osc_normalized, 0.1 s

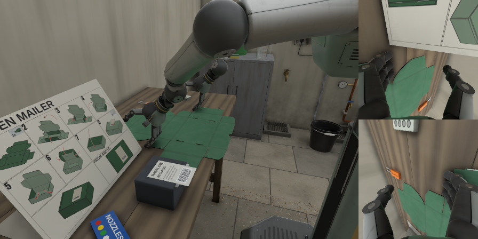R 632 -221 57, 68 0 -74, -74 1 -68, 108, tips 0 -64 145, 23 61 147, 0 62 147, -23 62 147. L 706 182 57, 67 0 -74, 74 0 67, 109, tips 0 65 145, 23 -62 146, 0 -62 146, -23 -62 146. Base. Camera 300 842 460, 31 -85 -43, -94 -33 -1

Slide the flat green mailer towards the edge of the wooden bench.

[-0.061, 0.000, -0.002, 0.000, 0.000, 0.000, -0.83, 0.000, 0.000, 0.000, 0.000, 0.000, 0.000, 0.000, 0.006, -0.003, 0.000, 0.000, 0.000, -0.059, 0.001, 0.001, 0.000, 0.000, 0.000, -0.82, 0.000, 0.000, 0.000, 0.000, 0.000, 0.000, 0.000, 0.000, 0.000, 0.000, 0.000, 0.000, 0.000, 0.000, 0.000]
